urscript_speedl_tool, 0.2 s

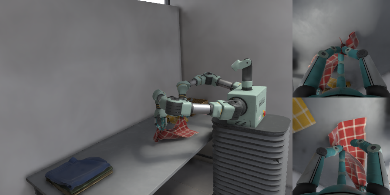R 257 577 1654, 0 100 0, -7 0 -100, 19, tips 0 -5 145, 31 18 146, -9 8 145. L 63 577 1421, 0 100 0, -96 0 -28, 2, tips 0 10 146, 7 -4 148, -7 -5 145. Base. Camera 1492, -2 24 97, 100 8 0

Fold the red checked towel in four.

speedl(in_tool([-0.068, -0.052, -0.026, 0.01, 0.01, -0.10]), a=5) # right
rq_move(247) # right
set_thumb([0.000, 0.000, 0.000]) # right
set_index([0.000, 0.000, 0.000]) # right
set_middle([0.000, 0.000, 0.000]) # right
speedl(in_tool([-0.069, 0.047, -0.023, 0.02, -0.01, 0.11]), a=5) # left
rq_move(174) # left
set_thumb([0.000, 0.000, 0.000]) # left
set_index([0.000, 0.000, 0.000]) # left
set_middle([0.000, 0.000, 0.000]) # left
set_base([0.000, 0.000, 0.00])
